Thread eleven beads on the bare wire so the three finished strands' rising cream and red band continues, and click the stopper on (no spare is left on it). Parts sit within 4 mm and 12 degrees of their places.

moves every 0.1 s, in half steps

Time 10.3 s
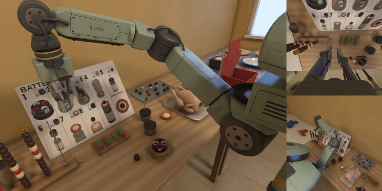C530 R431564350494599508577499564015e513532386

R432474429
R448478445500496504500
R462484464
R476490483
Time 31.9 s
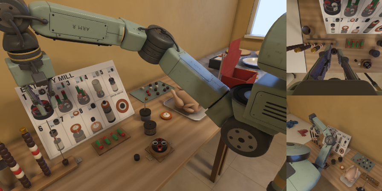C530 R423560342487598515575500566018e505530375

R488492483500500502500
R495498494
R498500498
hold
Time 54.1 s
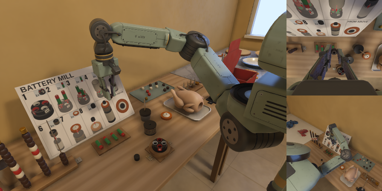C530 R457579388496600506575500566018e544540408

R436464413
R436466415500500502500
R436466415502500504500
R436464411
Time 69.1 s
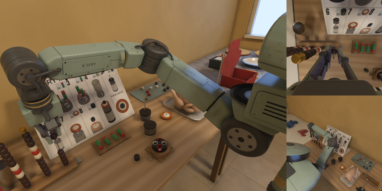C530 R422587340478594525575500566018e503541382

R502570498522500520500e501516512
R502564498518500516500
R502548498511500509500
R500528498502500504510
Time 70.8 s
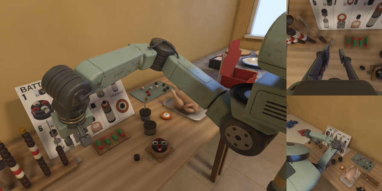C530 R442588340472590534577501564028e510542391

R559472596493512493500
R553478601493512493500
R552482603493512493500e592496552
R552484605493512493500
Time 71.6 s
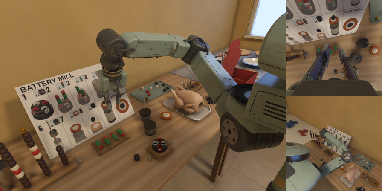C530 R465583381484595527587501550028e547546411

R557512598493512495500e587520523
R557518596491512495500e586518517
R559522594491512495500e584518511
R559526594493512495500e585502501
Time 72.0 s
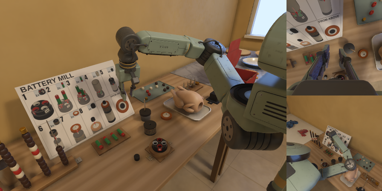C530 R477587401489597522591501542028e565550415

R559530594493512495500e580502497
R559532594493512495500
R558534590492512497500
R559534592492512497500
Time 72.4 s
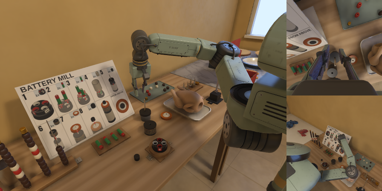C530 R490594420493598517594500534028e580554414

R558534590492510497500
R559536592494512497500
R559536592494512497500
R559534592492512497500
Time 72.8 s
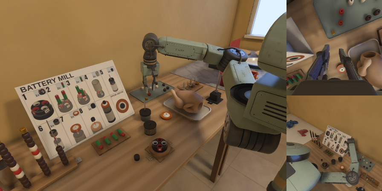C530 R502601439496599512596500527028e590560414

R558536590492512497500
R556536590494512497500
R558538590494512497500
R558536590492510499500
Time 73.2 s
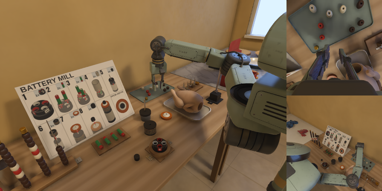C530 R515609458499600505598500518028e594565413

R554534585492510499500
R549532577494510499500
R537526560496508498500
R527518545498506498500
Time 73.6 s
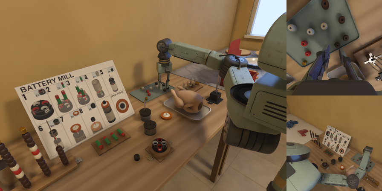C530 R524615472499600500599501512028e593568414

R515510527
R508504513
hold
hold
hold
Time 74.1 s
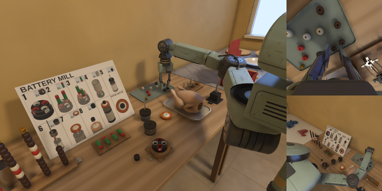C530 R526616475500600500599500511028e592569415

R500506500
R500514500
R500520500
R498522500
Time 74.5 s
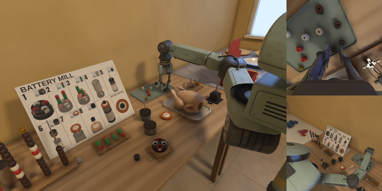C530 R526618475500600500599500511028e592570415

R498518500
R500514500
hold
hold
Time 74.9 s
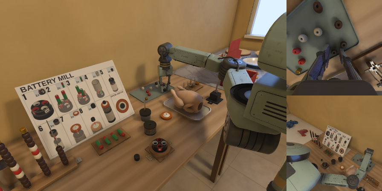C530 R526621475500600500599500511028e592571415

hold
R500500500500500500487
hold
hold
hold
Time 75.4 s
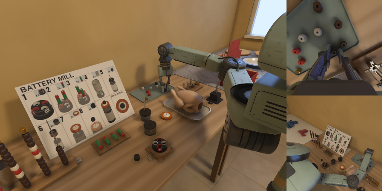C530 R526621475500600500599500511018e592571415

hold
hold
R500494500
R500480500
R491462491
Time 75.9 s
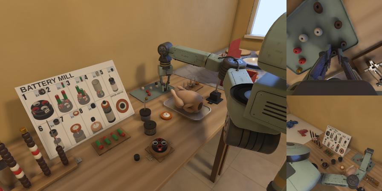C530 R526619475500600500599500511018e592570415

R477444472
R460438448500498500500
R448442429500496500500e493454495
R439452418502492500500e493452493
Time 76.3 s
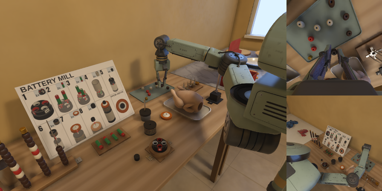C530 R519608466500600501599500513018e591564414

R434460413502488500500e487462495
R432468411500488502500
R432470411500488502500
R434472411500488500500
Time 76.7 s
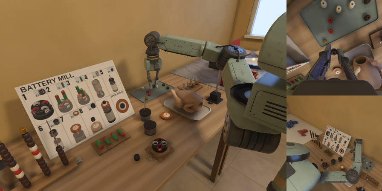C530 R505600448499600502598500521018e587557414

R432472409502488500500
R432472411502488502500
R432472413500488502500
R432470411500488502500
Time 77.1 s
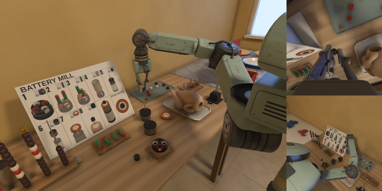C530 R490594429499600504596500529018e579552414

R432468409502488500500
R434468413502488500500
R434466415500488502500
R434464413500488502500
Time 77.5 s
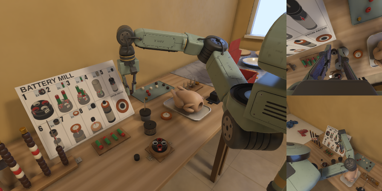C530 R476587411498600505593500537018e565547413

R436464413502488502500
R434462411502488502500e420486485
R434462413500488502500e417486479
R432464413500488502500
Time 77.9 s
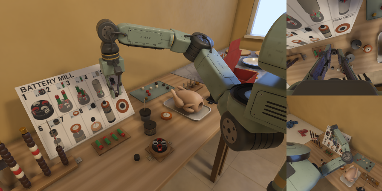C530 R462580393497600507589500545018e548543410

R434466413502488502500
R432464411502488502500
R432464411502488502500
R434466411502488502500
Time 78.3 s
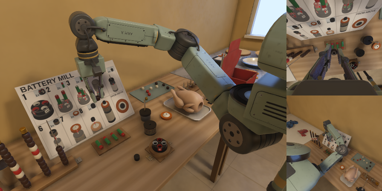C530 R448572375496600508585499553018e531537402

R434466413502488502500
R432466411500488504500
R434468413500488504500
R436470415502488504500
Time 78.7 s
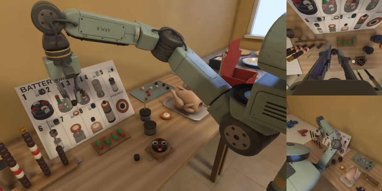C530 R434565357494599508580500560018e515533389

R439470418502488502500
R448474431502490502500
R462482448500492502500
R474488467
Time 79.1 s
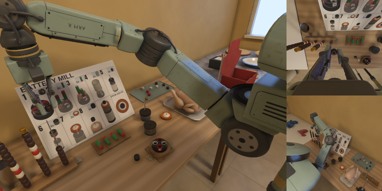C530 R423560342493599509576499565018e503532375

R484494484500498502500
R493498493
hold
hold
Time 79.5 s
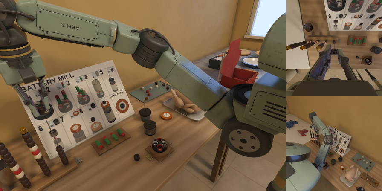C530 R421559340492599509575500566018e501532372

hold
R500510502496500496500
R498522502491500493500
R496534502487500489500
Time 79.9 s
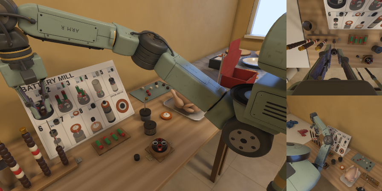C530 R421562340495600505575500566018e500533373

R498538502487500489500
R500534502491500493500
R500528502498500496500
R500540500
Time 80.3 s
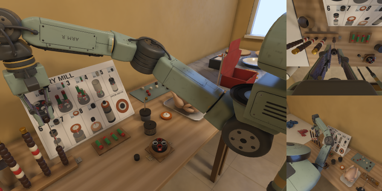C530 R421569341500600500575500566018e499538375

R500556500
R500572500
R500580500
R500578500
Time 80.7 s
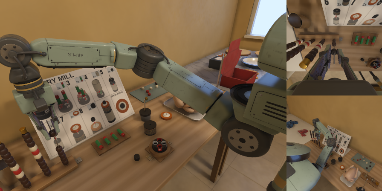C530 R421584341500600500575500566018e499544379

R500568502
R500548500
R500528498500500500510
R500512500
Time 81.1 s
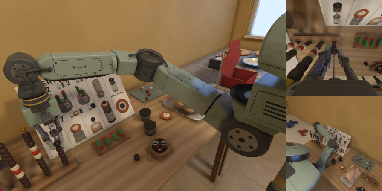C530 R421593341500600500575500566022e499549382

hold
hold
R500500500
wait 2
R507496491
R520492480
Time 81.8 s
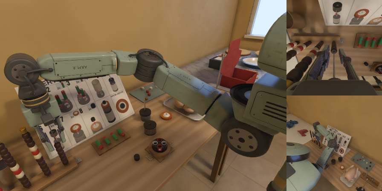C530 R421593340500600500575500566028e499549383

R541484467
R561478465
R576476492
R584478529500502500500
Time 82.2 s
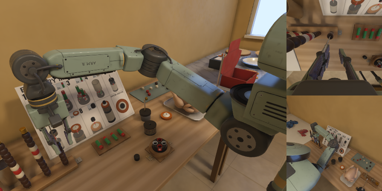C530 R432589335500600501575500566028e504545387

R580484566498504500500e580484566
R576488586498504498500
R567490597500504498500
R562494602500506498500
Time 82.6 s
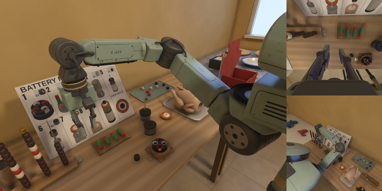C530 R448586350499600500577501564028e522543400

R560494606
R560494606500504498500
R560494602500506498500
R560494604
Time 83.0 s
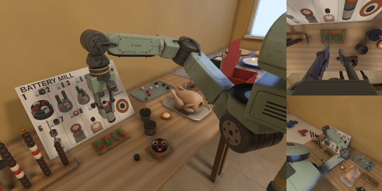C530 R461585371499600500579501561028e540546409

R562492604500506498500
R562492604
R561498598502504498500
R563502600502506500500e585496507
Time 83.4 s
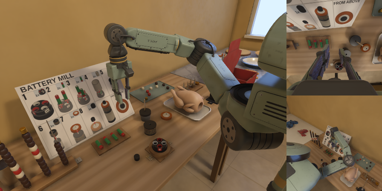C530 R474584392500600499581501559028e557550414

R563512600502506500500e588486498
R563520596502504500500e580500499
R561528598500504498500e569520502
R559532596500506500500e563522501
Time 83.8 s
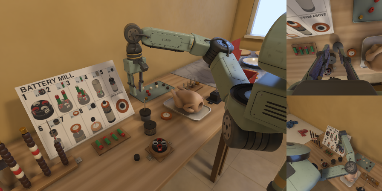C530 R487588413500600500583500556028e574550414

R559532594500506500500e561500491
R561534596502506500500e557498490
R561534594e548514495
R559536594502504500500e542524497
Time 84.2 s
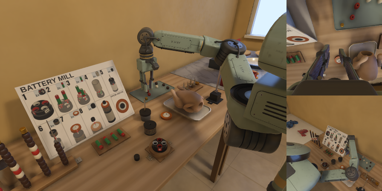C530 R500595432500600500585500552028e586552413

R559538594500506500500
R559538594500506500500
R561540596502506500500
R557538594502504500500
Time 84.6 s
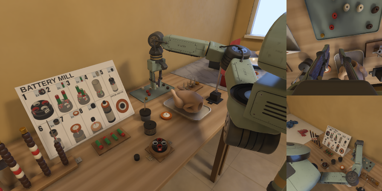C530 R512603452499600499587501549028e592558413

R559540594502504500500
R557540592502504500500
R554538587502504500500
R549534581502504498500
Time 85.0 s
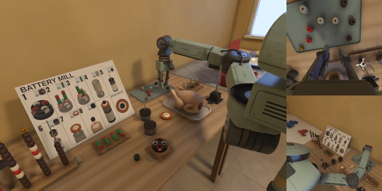C530 R525611470499600499589501546028e594563413

R540528566502504498500
R525520546
R515512528502502500500
R506504513
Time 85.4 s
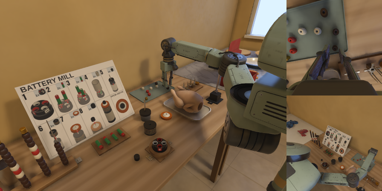C530 R532616481500600499589500545028e591566414

R501500506
hold
hold
R500500498
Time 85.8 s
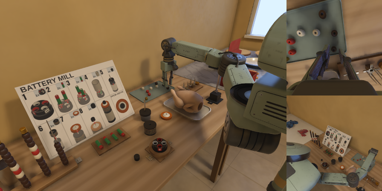C530 R532616482500600500590500544028e591566414

hold
hold
R500506500
R500514500
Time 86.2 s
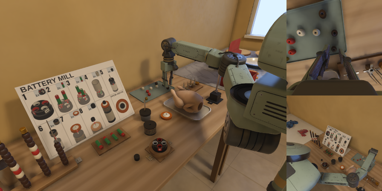C530 R532616482500600500590500544028e591566414

R500522500
R500526500
R500522500
R500514500
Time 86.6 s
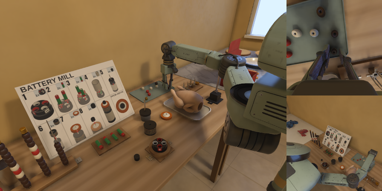C530 R532621482500600500590500544028e592568415

hold
hold
R500500500500500500487
hold
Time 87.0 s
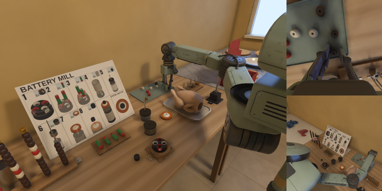C530 R532621482500600500590500544026e592568415

hold
hold
R500498500
R500488500
